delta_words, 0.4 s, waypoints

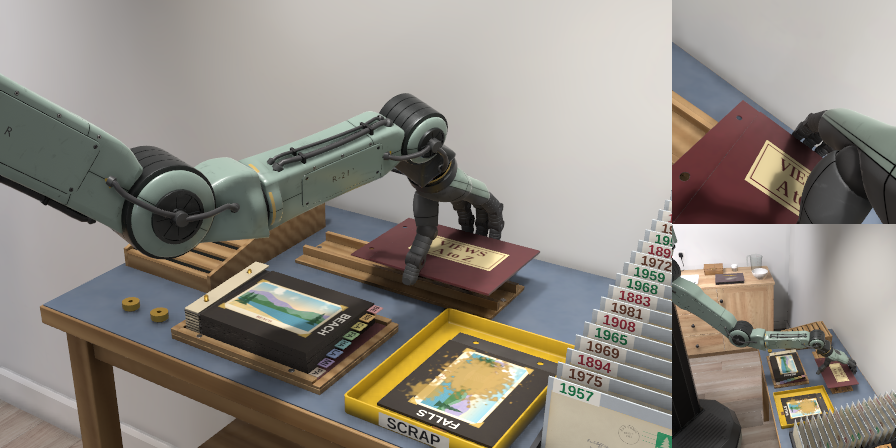R 141 612 1252, 0 100 1, 59 -1 81, 115, tips 19 -31 137, 27 143 137, 5 143 139, -17 143 135. Base. Camera 666, -1 41 91, 100 2 0

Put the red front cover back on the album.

R left 54 up 10 near 28 tipaway 0t500505502i500497501m500496501r500499500 B500500500
